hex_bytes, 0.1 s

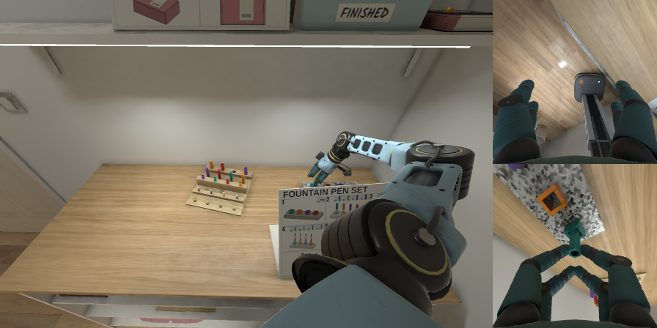R 294 587 581, -30 94 17, -51 0 -86, 10, tips 19 -13 130, 19 13 130, -19 5 130, -19 -5 130. L -477 298 80, 0 100 0, 70 0 72, 112, tips 19 66 131, 19 -66 131, -19 -66 131, -19 66 131. Base. Head -46 41. Camera 684, 0 66 75, 100 0 0

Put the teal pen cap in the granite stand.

80B80181F800800800FFF800800800800800800800800800800800800800800800800800800000800800800800800800800800800800800800800800800800800
